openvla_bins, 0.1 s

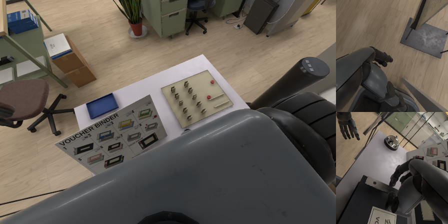R -40 268 673, -2 41 91, -95 27 -14, 5, tips 17 30 107, 25 58 109, 6 44 66, -13 41 58. L -237 668 709, -19 -32 93, 25 -93 -27, 96, tips 17 13 122, 29 -106 123, 6 -107 125, -18 -107 121. Base. Head -25 66. Camera 1501, 0 -41 -91

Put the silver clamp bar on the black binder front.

128 128 129 128 128 128 0 128 128 128 128 128 128 128 128 128 128 128 128 128 128 128 128 128 128 255 128 128 128 128 128 128 128 128 128 128 128 128 128 128 128 128 128
